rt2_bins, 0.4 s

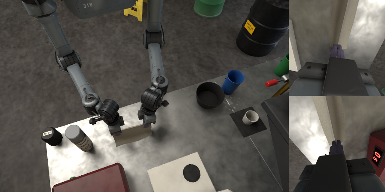R 486 -121 66, 14 -1 -99, 99 -5 14, 3. L 493 25 68, 13 -18 -97, -99 5 -14, 3. Base. Camera 848 -74 1016, -47 13 -87, 32 95 -3

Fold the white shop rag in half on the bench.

0 126 128 149 127 87 128 242 126 128 149 126 89 128 242 128 128 128
